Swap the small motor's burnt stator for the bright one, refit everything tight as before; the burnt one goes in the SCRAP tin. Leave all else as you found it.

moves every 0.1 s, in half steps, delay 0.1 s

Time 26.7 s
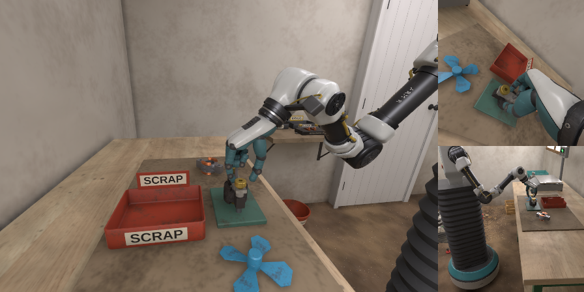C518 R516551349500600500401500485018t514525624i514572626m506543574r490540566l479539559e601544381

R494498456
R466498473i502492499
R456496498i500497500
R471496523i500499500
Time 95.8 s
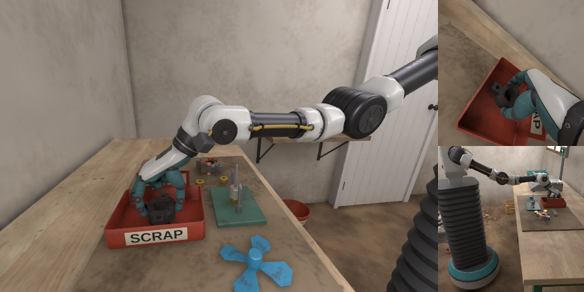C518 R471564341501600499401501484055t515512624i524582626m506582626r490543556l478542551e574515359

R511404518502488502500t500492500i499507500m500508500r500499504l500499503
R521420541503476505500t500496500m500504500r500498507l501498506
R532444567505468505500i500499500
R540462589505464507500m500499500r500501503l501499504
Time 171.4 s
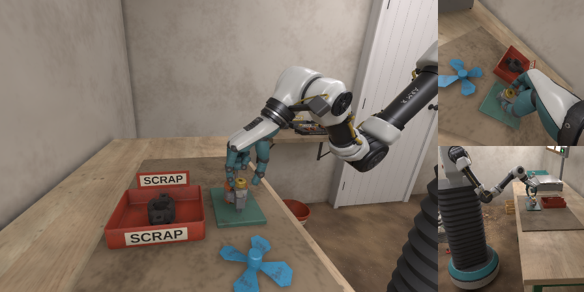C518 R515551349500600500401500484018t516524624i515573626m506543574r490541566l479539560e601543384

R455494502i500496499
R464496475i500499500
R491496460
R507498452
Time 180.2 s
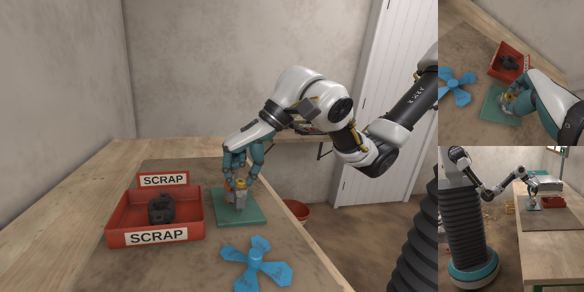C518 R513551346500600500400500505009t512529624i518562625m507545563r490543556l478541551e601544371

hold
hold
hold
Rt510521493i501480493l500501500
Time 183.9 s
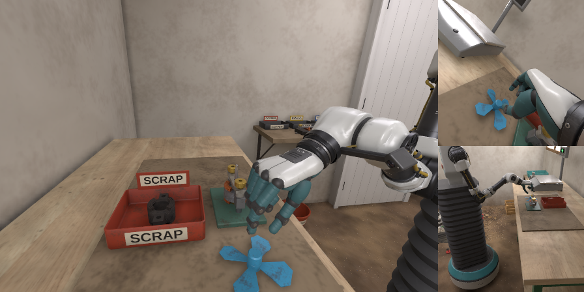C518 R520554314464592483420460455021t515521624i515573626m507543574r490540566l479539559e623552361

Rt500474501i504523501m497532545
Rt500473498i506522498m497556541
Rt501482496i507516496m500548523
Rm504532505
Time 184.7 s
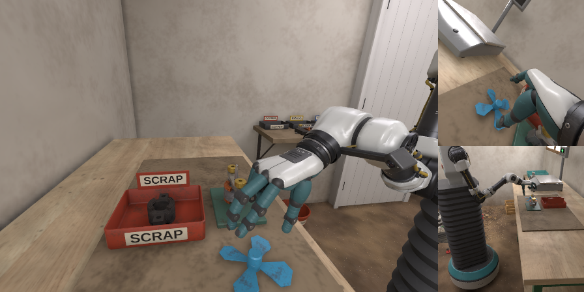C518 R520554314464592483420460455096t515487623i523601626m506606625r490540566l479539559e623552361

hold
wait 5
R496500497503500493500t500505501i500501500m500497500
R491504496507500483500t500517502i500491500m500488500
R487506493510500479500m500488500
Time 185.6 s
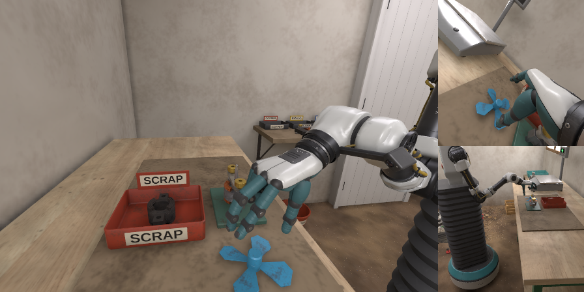C518 R519555314469594485418466454090t515494624i523599626m506602625r490540566l479539559e620551360

R489510494510500479500t500512500i501491499m500488500
R493512495510498479500t499509499i501492499m500488500
R494512497510500479500t499511500i500490500m500488500
R496510497510500479500t500513500i500488500m500488500
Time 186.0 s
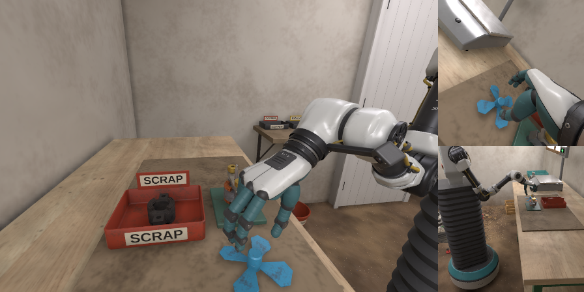C518 R517558313483598492414481452060t515510624i524585625m506585625r490540566l479539559e612548357

R496512497510500479500t500511500i500488500m500488500
R496512497510500479500t500499500i500500499m500499500
R498516498508500479500t500505499i500497499m500497499l500500499
R500528498505500487500t500503500i500495500m500495500l500500501
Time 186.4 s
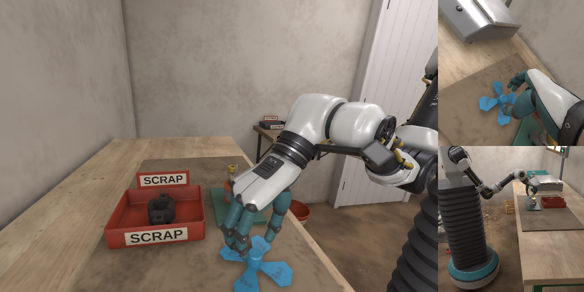C518 R516561313498600499413497451045t515518624i524578625m506577625r490540566l479539559e606544354

R502538500i500496500m500495500
R504528499t500502500i500496500m500497500
Rt501508499m500497499l500500499
R502498498t500501500m500499500l500500499
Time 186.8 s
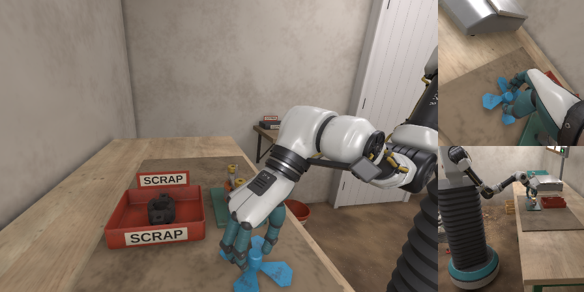C518 R516567313500600499413500451033t515524624i524572625m506572625r490540566l479539560e607545354

Rt500506499i499498500m500497500l500500499
Rt500497501i500500501m500501501
hold
Rt500503500i500495500m500495500l500500501
R504496501502502500500t500511500i500487500m500488500
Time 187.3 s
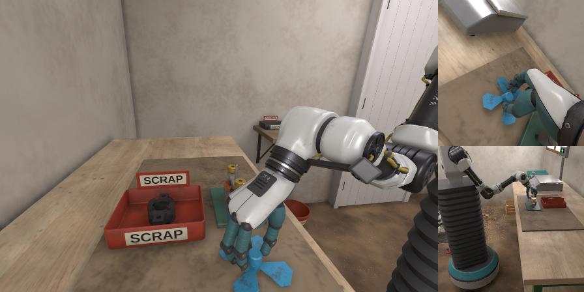C518 R516567313500600499413500451030t515525625i524570626m506570625r490540566l479539559e607545354

R504498499t500506500i500493500m500494500
Rt500506499i500497499m500498499l500500499
R502498498500498500500t501513496i499496498m500497498r500500497l501500497
R502498500t502519494i498492497m500493497
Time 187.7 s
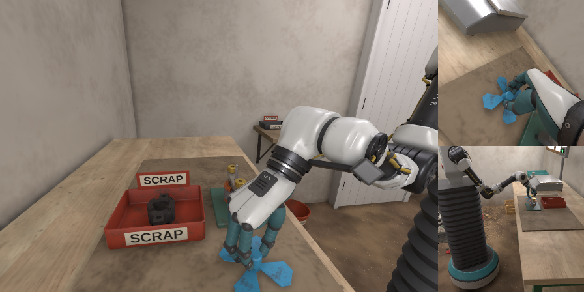C518 R517567313500600500412500452017t515531624i524564626m506564625r490540565l479539559e607545354

R502496500t502517494r500500497l501501497
R502486500t502517495i499489497m499491497r500500497
R502470500i499489497l500500498
R501438506500506500500r500500497l500500498
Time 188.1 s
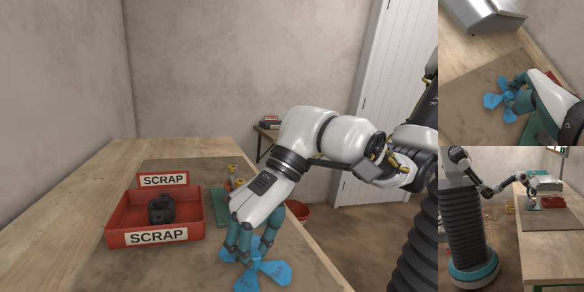C518 R516565313500600500413500451016t515532624i524563625m506563625r490540561l479540555e606544354

R501412516500512500500
R498398532500518502500t502518494m500493497r500501497l500501498
R499402551500518500500
R495408568500518500500l500501498
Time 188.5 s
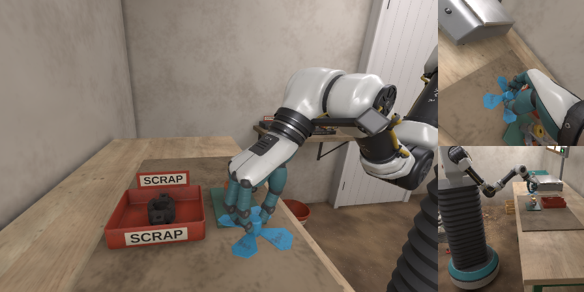C518 R516548320499600500408499461015t515532624i524563626m506562625r491541558l479541553e601541354

R494420578500518500500r499501498l500501498
R492432586500518500500
R493442592500518498500
R494454599500518500500
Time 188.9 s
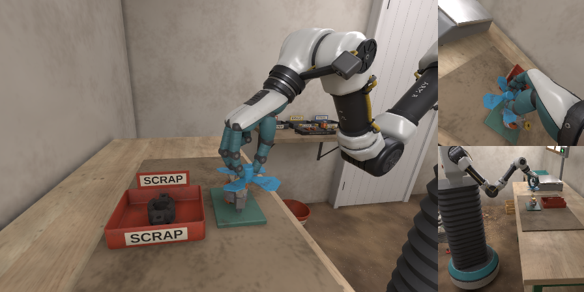C518 R513534337500600499404500472015t515532624i524563626m506562625r490542556l478542551e592538368

R494468599500518500500r500502500
R495492582502514500500
R495510558502510500500
R499528528500506500500
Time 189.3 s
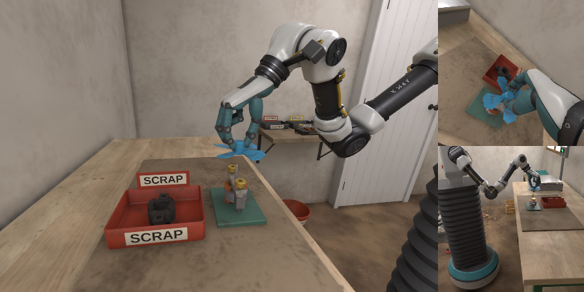C518 R512532354500600500402500482015t515532624i524563626m506562625r490543556l478542551e590535387

R502530509
R502522500
R502510498
hold
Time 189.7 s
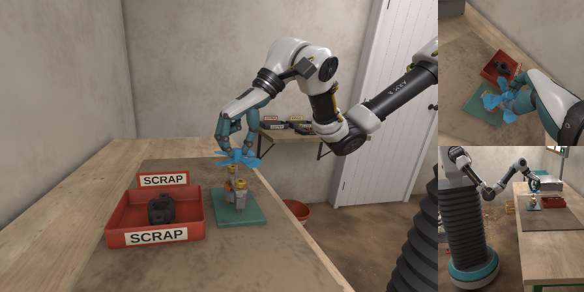C518 R511537355500600500401500484015t515532624i524563626m506562625r490543556l478542551e592536391

hold
R502496498
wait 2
R502498498
R504500501
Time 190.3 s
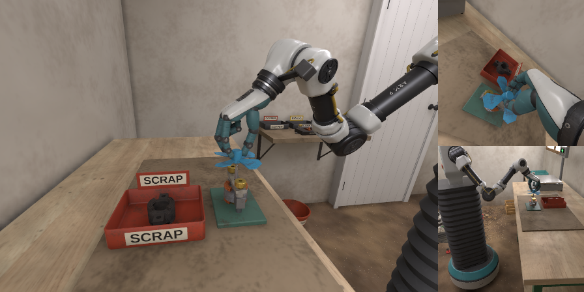C518 R511537355500600500401500483015t515532624i524563626m506562625r490543556l478542551e592536391

R506502501502502502500
R504504501
R504508499
R502510498
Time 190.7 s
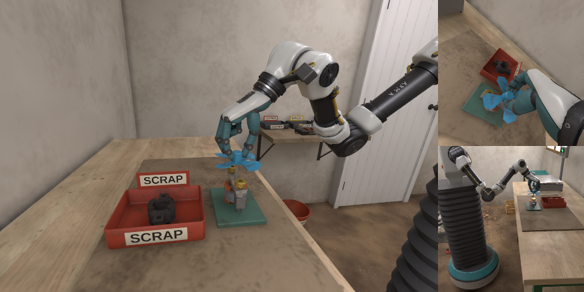C518 R512539355499600500401499484015t515532624i524563626m506562625r490543556l478542551e594537391

R502510498
R502510498
R502510498
R502508498
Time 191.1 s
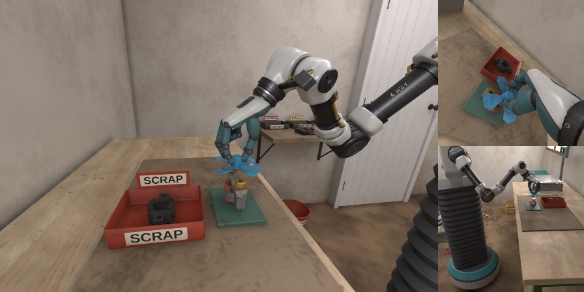C518 R512542355499600500401499484015t515532624i524563626m506562625r490543556l478542551e595538391

R502504498
hold
hold
R502508500t503521492i497487495m500492496
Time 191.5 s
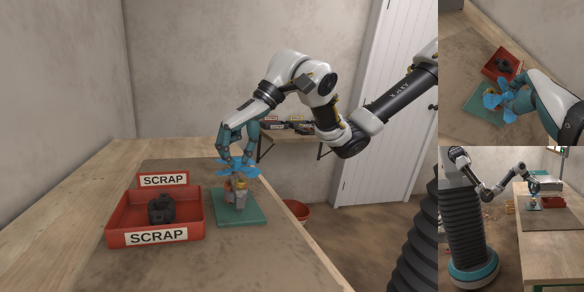C518 R512542355499600500401499484015t515532624i524563626m506562625r490543556l478542551e595538391

R502516500t505531486i497482493m500487494
R502522500t505532485i497481493m500486494
R502528498t505532485
R502536498
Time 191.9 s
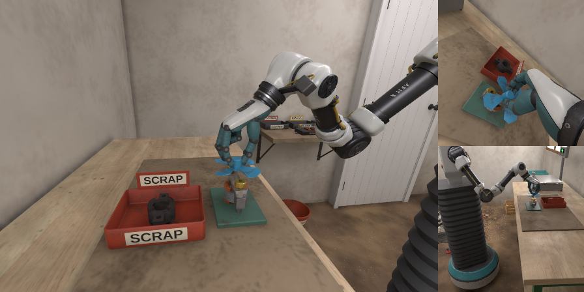C518 R512543355497600500401497484014t515533623i524563625m506562624r490543556l478542551e596539392

R502542498t504532485i497483493m499486493
R502542500
hold
hold
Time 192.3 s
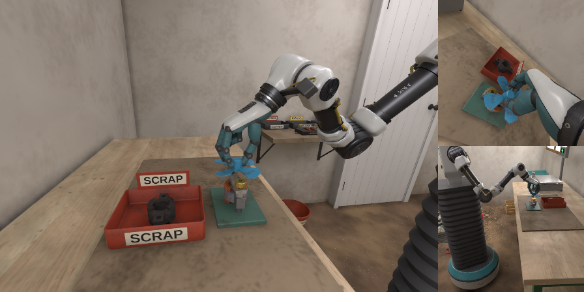C518 R512544355496600499401496484014t515534623i525564625m506562623r490543556l478542551e596539392

hold
R500524500
R500510500
R500498498
R502488498
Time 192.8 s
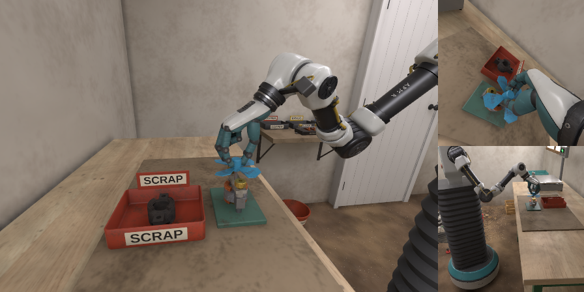C518 R512543355498600500401498484014t515534623i525563625m506562624r490543556l478542551e595538392

R502486498
hold
hold
hold
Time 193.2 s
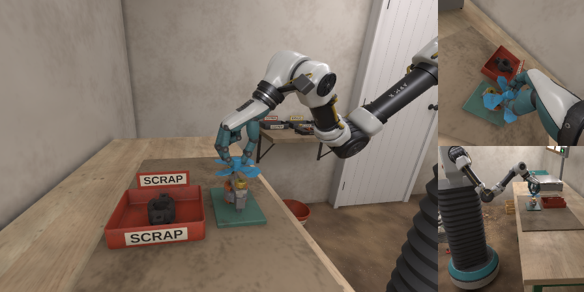C518 R512542355499600500401499484014t515534623i525563625m506563624r490543556l478542551e595538391

hold
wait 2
R502500498
R502506498
hold
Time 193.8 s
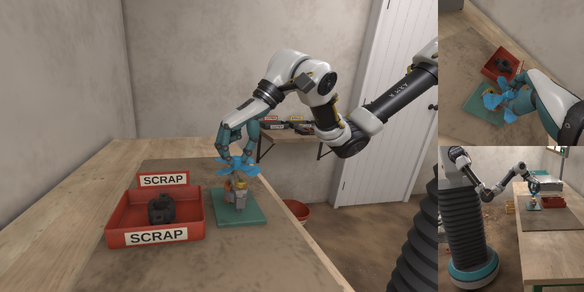C518 R512543355499600500401499484014t515534623i525563625m506563624r490543556l478542551e595538391

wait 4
R502500498t502517494i498491497m500492497
Rt500499500i500499500m500499500
R502498498t500498500i500502500m500502500
R502492498t500497500i500504500m500504500
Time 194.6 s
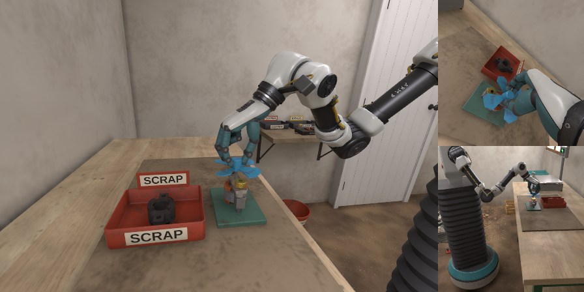C518 R512543355499600500401499484018t515531624i525564625m506564624r490543556l478542551e595538391

R502474498t500489500i500511500m500511500r500499502l500499501
R502454498500500502500t500481500i499517500m500518500r500498506l500499503
R506438499497500514500t500486501i499510501m500512501r500499504l500499503
R512434500497498528500i499504500m500505500r500497504l501499506
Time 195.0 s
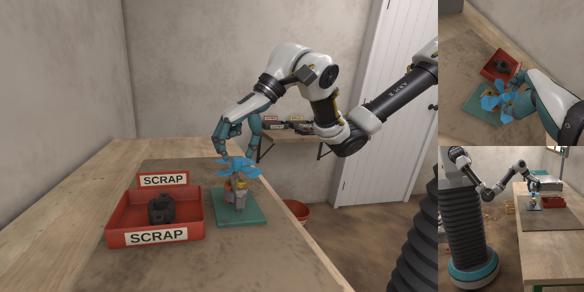C518 R512536355496600500401496484049t514515624i524580625m506580625r490542561l478541554e593537392

R522432502495498538500m501499500r500498504
R530436504495500540500l501499504
R536446503493500535500r500500502
R536458501496500530500r500500502
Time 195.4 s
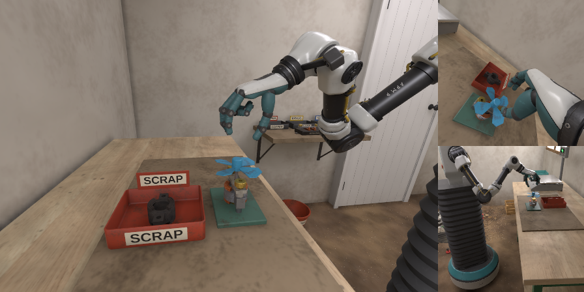C518 R516524356470595496406470485050t514514625i524579625m507579625r490540565l479539559e599537403

R525476499499500518500l500500501
R511490498
hold
hold
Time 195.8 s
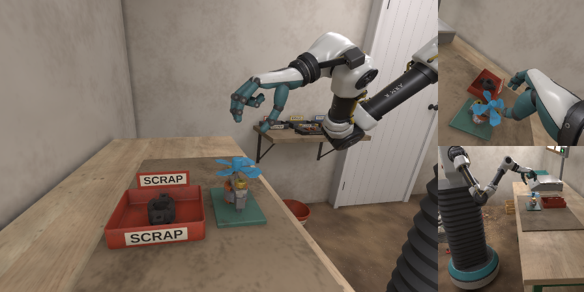C518 R519521357463593495409462485050t514514625i524579625m507579625r490540566l479539560e602537406

hold
hold
R503496496
hold
hold
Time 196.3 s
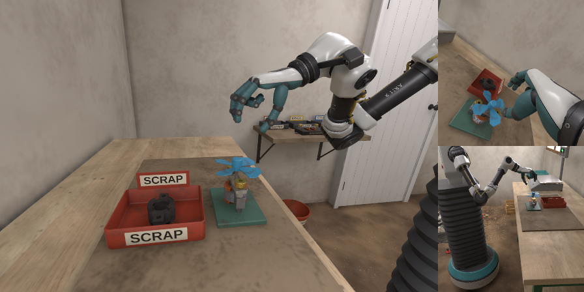C518 R519521357463593495408463485050t514514625i524579625m507579625r490540566l479539560e602537406

hold
hold
hold
hold
